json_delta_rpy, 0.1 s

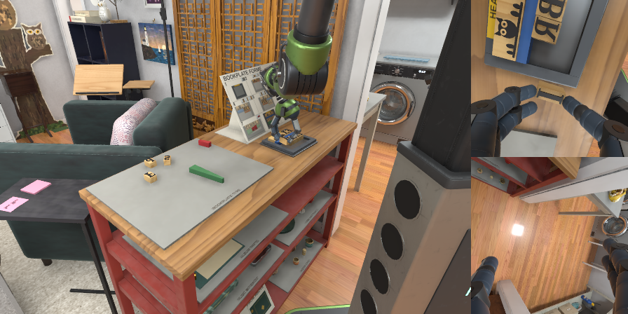R 412 -329 221, 59 -19 -78, 75 -24 62, 126, tips 0 -75 146, 12 74 147, -12 74 147. L 499 168 74, 4 2 -100, -63 -77 -4, 31, tips 0 25 146, 12 -24 147, -12 -22 146. Base. Camera -462 428 527, 87 -7 -48, -8 -100 0

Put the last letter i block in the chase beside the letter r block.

{"left": {"position": {"x": 5.6, "y": -5.2, "z": -3.3}, "rotation": {"roll": -0.5, "pitch": 0.5, "yaw": 0.4}, "grip": 0.22}}
